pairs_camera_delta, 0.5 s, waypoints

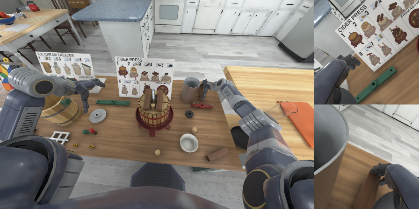R 362 -100 858, -22 54 81, 17 -80 57, 96, tips 16 -23 117, 21 118 117, 4 118 120, -13 108 121, -27 102 103. L -301 -29 519, 0 58 81, -18 80 -57, 96, tips 15 34 109, 21 -126 109, 4 -128 111, -13 -128 107, -30 -122 87. Base. Head 5 54. Camera 670, 0 -58 -81

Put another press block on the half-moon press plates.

R: position x=+0 y=-52 z=-73 rotation rx=+0.3 ry=-4.8 rz=-6.9 thumb thumb_x=-3 thumb_y=+11 thumb_z=+4 index index_x=+0 index_y=-16 index_z=+6 middle middle_x=+0 middle_y=-10 middle_z=+3 ring ring_x=+0 ring_y=+0 ring_z=+0 little little_x=-1 little_y=+3 little_z=-2 | L: position x=-1 y=+1 z=+0 rotation rx=+0.1 ry=-0.3 rz=-0.4 thumb thumb_x=+0 thumb_y=+1 thumb_z=-2 index index_x=+0 index_y=+0 index_z=+0 ring ring_x=+0 ring_y=+0 ring_z=+0 little little_x=+0 little_y=-1 little_z=+0 | base forward=+0 left=+0 turn_left=+0.0 | head pan=-0.1 tilt=+0.0
